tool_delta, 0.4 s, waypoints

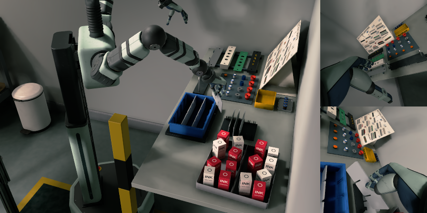R 235 912 1364, 4 100 6, 94 -6 33, 0, tips 14 33 104, 19 44 106, 3 42 104, -11 40 102. L 64 732 1780, 0 100 0, -99 0 -16, 81, tips 13 10 103, 18 -89 104, 3 -89 105, -11 -90 102. Base. Camera 1076, -2 58 81, 100 3 0

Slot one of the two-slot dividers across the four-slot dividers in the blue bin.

R545477502502507448501t499516494i497489495m500498498r501498499 L500500500 B500500500
